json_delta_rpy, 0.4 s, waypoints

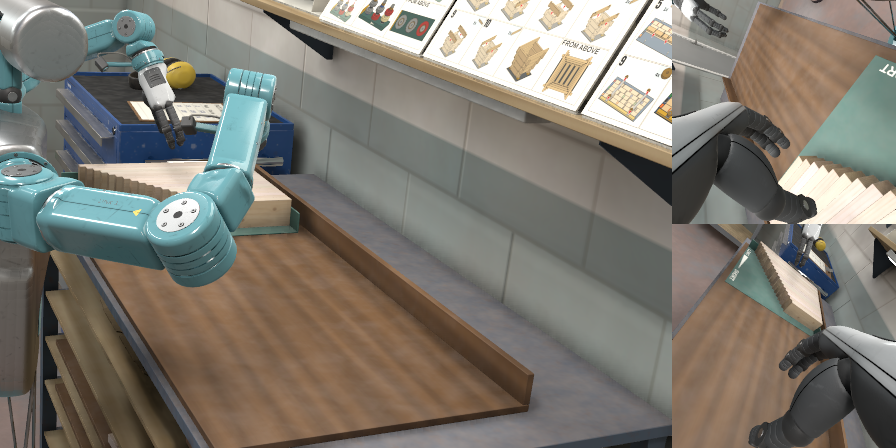R 422 -196 215, 0 -1 -100, 34 94 0, 70, tips 15 4 124, 21 89 126, 4 89 125. L 467 320 197, 34 14 -93, -5 99 13, 62, tips 15 -8 125, 21 -85 125, 4 -85 125. Base. Camera -123 -1660 696, 42 85 -31, 90 -42 10

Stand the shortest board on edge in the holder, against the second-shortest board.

{"right": {"position": {"x": 0.1, "y": -0.1, "z": 0.0}, "rotation": {"roll": -0.1, "pitch": 0.0, "yaw": 0.0}, "thumb": {"thumb_x": 0.2, "thumb_y": -0.6, "thumb_z": -0.1}, "middle": {"middle_x": 0.1, "middle_y": 1.0, "middle_z": 0.0}}, "left": {"position": {"x": -27.8, "y": 13.5, "z": 8.6}, "rotation": {"roll": -7.5, "pitch": -0.1, "yaw": -2.6}, "thumb": {"thumb_x": 0.1, "thumb_y": -0.1, "thumb_z": 0.0}, "index": {"index_x": -0.1, "index_y": 0.5, "index_z": 0.0}}, "base": {"forward": 0.1, "left": 0.0, "turn_left": 0.0}}
